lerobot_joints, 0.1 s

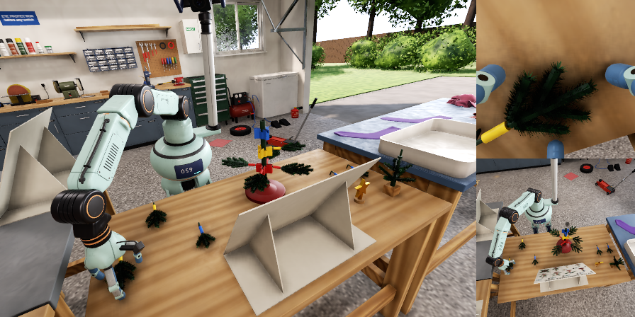R joints 30 60 56 5 59 27, 523 -331 20, -6 2 -100, 50 -87 -5, 98, tips 0 -57 146, 50 28 147, -49 28 147. Torso joints 212. Base. Camera 1039 -180 537, -82 38 -43, 45 89 -8
{"j1.pos": 30.2, "j2.pos": 59.7, "j3.pos": 56.4, "j4.pos": 5.1, "j5.pos": 59.1, "j6.pos": 27.2, "grip.pos": 69, "thumb_x.pos": 0.0, "thumb_y.pos": -56.8, "thumb_z.pos": 146.3, "index_x.pos": 49.6, "index_y.pos": 28.0, "index_z.pos": 146.7, "middle_x.pos": -49.1, "middle_y.pos": 28.4, "middle_z.pos": 146.5, "t1.pos": 212.2, "forward.pos": 0.0, "left.pos": 0.0, "turn_left.pos": 0.0}

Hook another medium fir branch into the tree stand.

{"j1.pos": 30.2, "j2.pos": 59.7, "j3.pos": 56.5, "j4.pos": 5.1, "j5.pos": 59.1, "j6.pos": 27.2, "grip.pos": 56, "thumb_x.pos": 0.0, "thumb_y.pos": -44.8, "thumb_z.pos": 146.3, "index_x.pos": 39.6, "index_y.pos": 23.0, "index_z.pos": 146.7, "middle_x.pos": -38.1, "middle_y.pos": 22.4, "middle_z.pos": 146.5, "t1.pos": 212.2, "forward.pos": -0.1, "left.pos": 0.2, "turn_left.pos": 0.0}
